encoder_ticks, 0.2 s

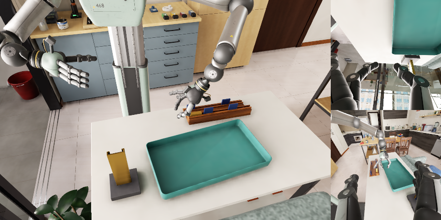R joints 36 43 -27 109 -67 26 137, 486 -43 440, -5 96 -26, 100 6 2, 126, tips 0 -75 145, 23 74 147, 0 74 147, -23 74 147. L joints 52 75 -75 104 -49 15 -53, 455 292 194, 10 -58 -81, 98 20 -1, 33, tips 0 26 145, 23 -102 130, 0 -24 147, -23 -102 129. Torso joints 929. Camera 1131 227 843, -73 1 -69, 1 100 0
2461,2540,1745,3284,1291,2344,3604,126,0,-75,145,23,74,147,0,74,147,-23,74,147,2636,2898,1191,3234,1487,2215,1447,33,0,26,145,23,-102,130,0,-24,147,-23,-102,129,929

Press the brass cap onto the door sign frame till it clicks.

2461,2540,1745,3284,1291,2343,3604,126,0,-75,145,23,74,147,0,74,147,-23,74,147,2604,2962,1176,3279,1501,2179,1422,34,0,27,145,23,-102,129,0,-25,146,-23,-103,128,929
